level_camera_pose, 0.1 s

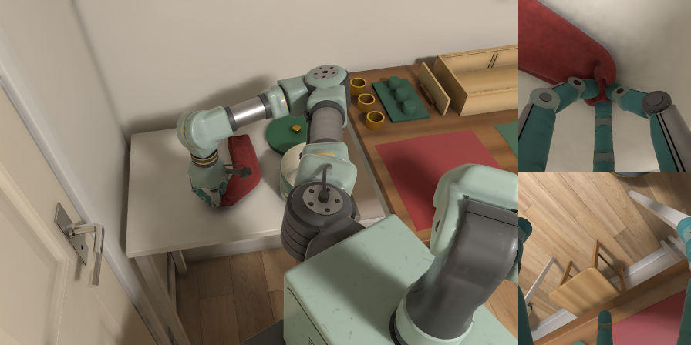R 434 730 400, 0 100 0, -50 0 87, 142, tips 0 -82 147, 71 41 147, -71 41 147. L -148 857 659, 0 100 0, 36 0 -93, 5, tips 0 8 147, 12 -7 146, -7 -6 148. Base. Camera 884, -3 75 66, 100 4 0
R609682350500600500450500587142t500500500i500500500m500500500 L463714415500600500536500407005t500500500i500500500m500500500 B500500500

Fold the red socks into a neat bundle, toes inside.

L464707417500600499537499407006t500483490i482510489m522514484
